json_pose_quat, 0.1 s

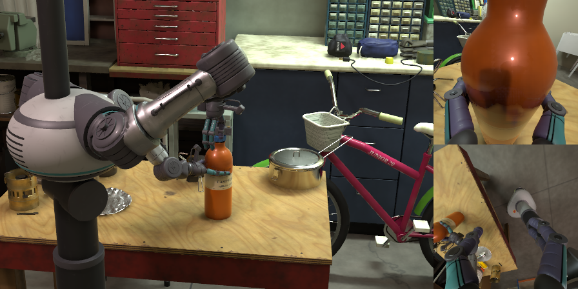R 300 -115 368, 0 0 -100, -87 -50 0, 58, tips 0 -35 96, 8 34 97, -8 34 97. L 521 153 149, 98 -6 -21, -6 -100 1, 74, tips 0 43 96, 8 -42 97, -8 -43 97. Camera -551 -1204 892, 58 73 -36, 79 -61 1
{"right": {"position": [0.300, -0.115, 0.368], "rotation": [0.000, -0.865, 0.501, 0.001], "gripper": 0.058, "thumb": [0.000, -0.035, 0.096], "index": [0.008, 0.034, 0.097], "middle": [-0.008, 0.034, 0.097]}, "left": {"position": [0.521, 0.153, 0.149], "rotation": [0.022, 0.778, -0.023, 0.627], "gripper": 0.074, "thumb": [0.000, 0.043, 0.096], "index": [0.008, -0.042, 0.097], "middle": [-0.008, -0.043, 0.097]}}

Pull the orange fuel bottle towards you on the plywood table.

{"right": {"position": [0.301, -0.112, 0.367], "rotation": [0.000, -0.867, 0.499, 0.001], "thumb": [0.000, -0.036, 0.096], "middle": [-0.008, 0.034, 0.096]}, "left": {"position": [0.519, 0.152, 0.154], "rotation": [0.023, 0.778, -0.024, 0.627], "gripper": 0.059, "thumb": [0.000, 0.009, 0.094], "index": [0.008, -0.015, 0.097], "middle": [-0.008, -0.015, 0.098]}}
